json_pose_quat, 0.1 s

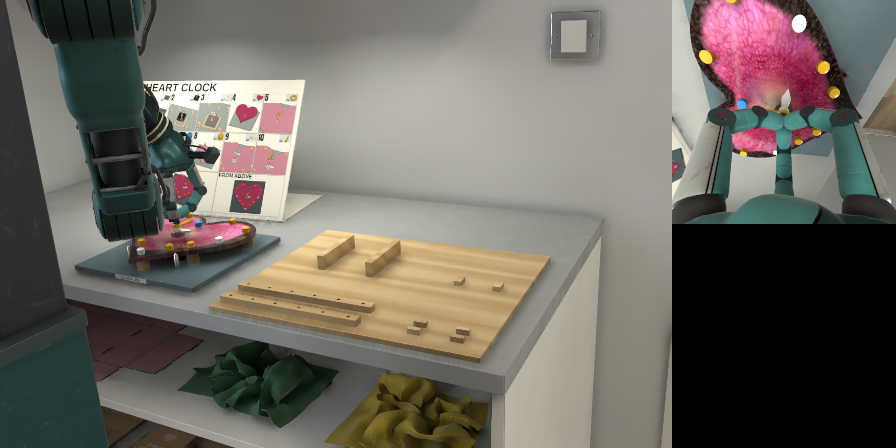R 423 305 931, 0 0 -100, -96 29 0, 2, tips 0 -9 137, 7 4 137, -9 5 136. Base. Camera -411 -641 1314, 77 55 -32, 56 -82 -7
{"arm": {"position": [0.423, 0.305, 0.931], "rotation": [0.001, -0.594, 0.804, -0.001], "gripper": 0.002, "thumb": [0.000, -0.009, 0.137], "index": [0.007, 0.004, 0.137], "middle": [-0.009, 0.005, 0.136]}, "base": [0.000, 0.000, 0.000]}

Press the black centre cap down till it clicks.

{"arm": {"position": [0.420, 0.302, 0.917], "rotation": [-0.009, -0.594, 0.804, 0.000], "gripper": 0.000, "thumb": [0.000, -0.005, 0.137], "index": [0.004, 0.002, 0.137], "middle": [-0.005, 0.003, 0.136]}}
